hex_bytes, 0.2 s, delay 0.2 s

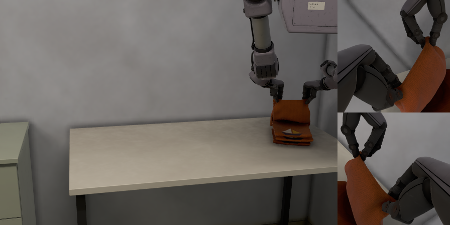R 680 543 2082, -15 92 37, -44 -39 81, 2, tips 19 32 124, 21 50 125, 5 47 126, -11 47 122, -28 49 110. L 553 543 2103, 26 92 29, -69 39 -61, 0, tips 15 -34 123, 21 -49 125, 5 -49 126, -11 -47 122, -28 -49 110. Base. Camera 730, 0 28 96, 100 -1 0

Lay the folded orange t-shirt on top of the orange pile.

8457A67F57E57F17FEFFF8008008008008008008008008008008008008008008008398578018197F9802FFF800800800800800800800800800800800800800800800800800800
